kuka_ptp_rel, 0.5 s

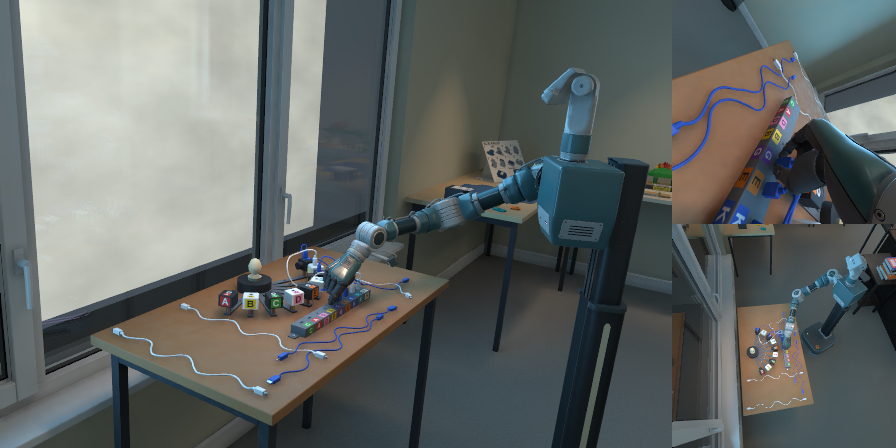R joints 58 16 -70 65 57 -43 -29, 674 54 45, 33 -11 -94, 37 93 3, 1, tips 16 37 123, 16 62 125, 7 45 63, -10 43 56, -22 42 51. Torso joints 733. Base. Camera 513 1655 714, 10 -96 -26, -99 -12 7

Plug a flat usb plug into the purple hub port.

PTP_REL {A1 0.65, A2 0.35, A3 0.23, A4 1.79, A5 -0.71, A6 -1.39, A7 1.51}
GRIP(4.8)
SET_thumb({thumb_x -5.4, thumb_y -38.5, thumb_z 20.8})
SET_index({index_x -8.3, index_y 43.5, index_z 23.6})
